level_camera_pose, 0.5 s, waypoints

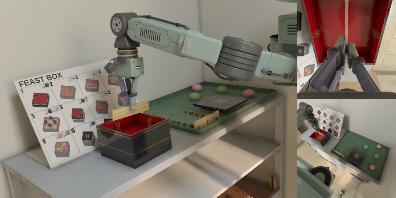R -84 296 987, -5 100 -5, 71 0 -70, 3. Base. Camera 458, -3 28 96, 100 10 0
R479574497495600495571500430003 B500500500

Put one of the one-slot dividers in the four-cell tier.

R479578497495600495571500430000
